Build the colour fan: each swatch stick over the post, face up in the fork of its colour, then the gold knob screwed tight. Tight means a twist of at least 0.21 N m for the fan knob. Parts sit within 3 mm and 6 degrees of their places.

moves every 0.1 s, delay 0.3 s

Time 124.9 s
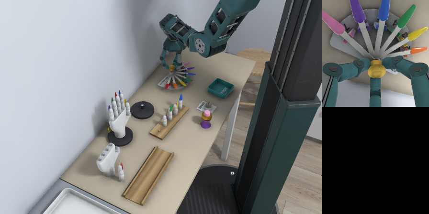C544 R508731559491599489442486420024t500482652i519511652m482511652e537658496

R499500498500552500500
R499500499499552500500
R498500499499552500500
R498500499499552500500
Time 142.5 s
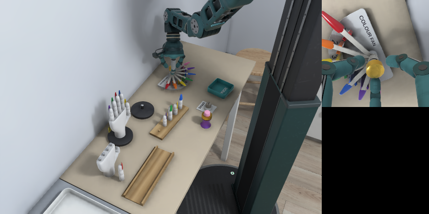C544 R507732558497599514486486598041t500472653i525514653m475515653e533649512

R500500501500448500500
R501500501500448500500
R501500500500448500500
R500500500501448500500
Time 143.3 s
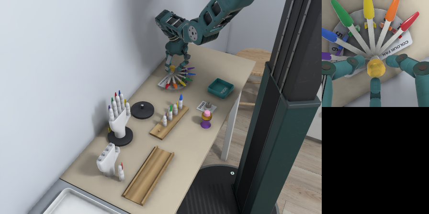C544 R508732559485599499401485496041t500472653i525514653m475515653e532652505

R500500500500448501500
R499500500501448501500
R499500500501450500500
R499499500501458500500
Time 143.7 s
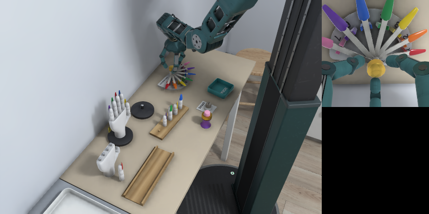C544 R507732559490599490429486431041t500472653i525514653m475515653e535656498

R500499500501468500500t500504500i497498500m504498500
R500500500500482500500t500506500i495497500m506497500
R501501500500493500500t500506500m506497500
Rt500506500i495497500m506496499
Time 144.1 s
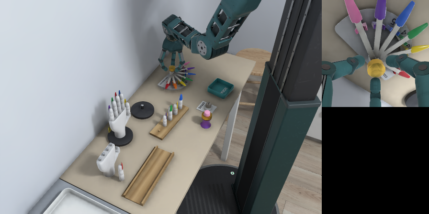C544 R507731559498599486489486402041t500472653i525514653m475515653e539659494

Rt500506499i495497499m506496499
Rt500506499i499499499m502499499
Rt500502499i497498498m504498498
Rt500505498i492495497m508495496
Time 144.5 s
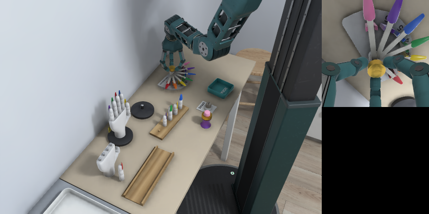C544 R507732559501599486506486401029t500478653i520512653m480511653e540660493

Rt500508496i487493494m513493494
Rt500509496i486492494m514492493
R500499500500502500500
R500499500500512500500t500509496
R500500500500524500500i488493494
R501500500500538500500
R501499499500547500500t500508497i489494495m511494495
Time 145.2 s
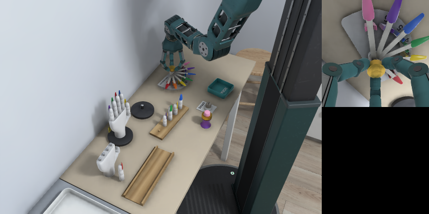C544 R507732559500599486504486401024t500481652i518511652m482511653e540660493

R501500499500551500500m512493495
R500500499499552500500t500509496i488493494m513493494
R500500499499552500500
R500500499500553500500
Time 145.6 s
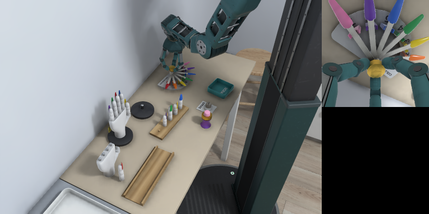C544 R508732559494599487459486410024t500481652i518511652m482511653e538658495

R500500499500553500500
R499499499499552500500
R499499499499552500500
R499500499499552500500
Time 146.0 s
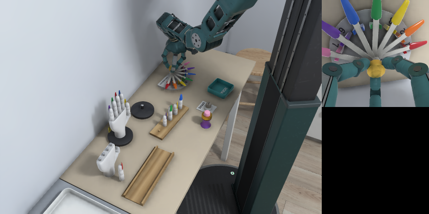C544 R508732558487599495409486461024t500481652i518511652m482510653e534655501

R499500499500552500500
R499499499500552500500
R498499499500552500500
R498500500499552500500
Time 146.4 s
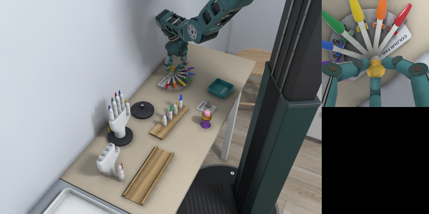C544 R508732558487599505406486532024t500481652i518510652m482510653e531650508

R498500500499552501500
R498499500500552501500
R498499500500552500500
R498500501500551500500
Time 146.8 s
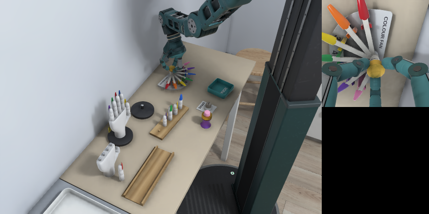C544 R508732558494599512452486587024t500481652i518510652m482510653e531648512

R499500501500543501500
R499499500500532501500
R499499500500518501500
R499500500500507500500
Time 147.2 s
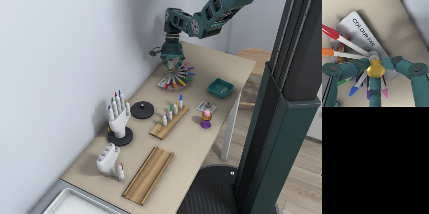C544 R507732558504599513522486597024t500481652i518510652m482511653e535650511

hold
hold
Rt500507497i492495497m509494496
Rt500503499i497498499m503498499
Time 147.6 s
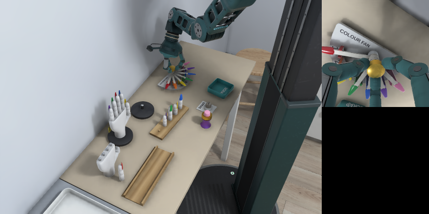C544 R507732558507599511550487585024t500481652i518510652m482511653e537652509

Rt500499500i501500500m499500500
Rt500498500
R500500500t500498500i502501500m499501500
Rt500498500i502501500m499501500
Rt500494500i505503500m496502500
Rt500494500m495503499
Rt500495500m497502499
hold
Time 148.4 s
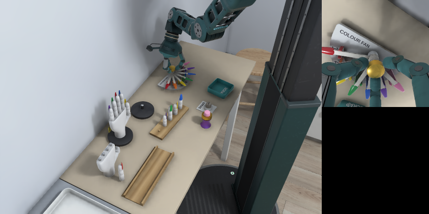C544 R507732558507599512550486585030t500478653i520512653m479512653e537652509

R501500500500498500500
R501500500500488500500
R501500500500475500500
R500500500500462500500
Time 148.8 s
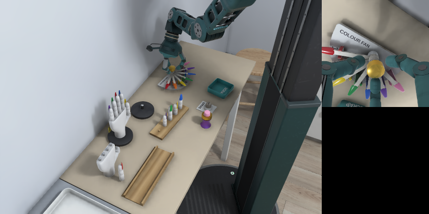C544 R507732558507599512550486586040t500472653i524514653m475514652e537652509

R501500500500453500500
R501499499500449500500
R501499500500448500500
R500500500500448500500
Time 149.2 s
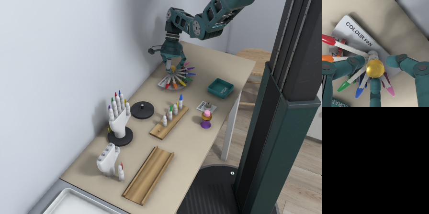C544 R507732558503599514521486597040t500472653i524514653m475514652e535650511

R500500500500448500500
R501500500500448500500
R501500500500448500500
R500499501501448500500
